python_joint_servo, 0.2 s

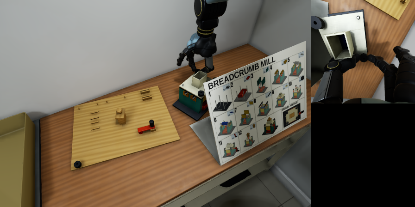R joints 10 42 -1 103 3 32 -21, 729 -117 144, 6 1 -100, 99 15 6, 19, tips 0 -20 175, 30 94 176, 0 23 177, -30 94 176. Torso joints 627. Base. Camera 220 311 653, 62 -25 -74, -45 -89 -8
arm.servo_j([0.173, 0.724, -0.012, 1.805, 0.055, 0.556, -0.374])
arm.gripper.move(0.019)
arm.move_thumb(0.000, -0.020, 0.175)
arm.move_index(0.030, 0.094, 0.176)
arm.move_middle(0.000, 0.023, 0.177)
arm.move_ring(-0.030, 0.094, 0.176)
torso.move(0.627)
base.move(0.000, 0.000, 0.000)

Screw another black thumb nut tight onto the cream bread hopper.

arm.servo_j([0.173, 0.723, -0.012, 1.807, 0.055, 0.555, -0.375])
arm.gripper.move(0.022)
arm.move_thumb(0.000, -0.022, 0.175)
arm.move_index(0.030, 0.096, 0.175)
arm.move_middle(0.000, 0.024, 0.176)
arm.move_ring(-0.030, 0.096, 0.175)
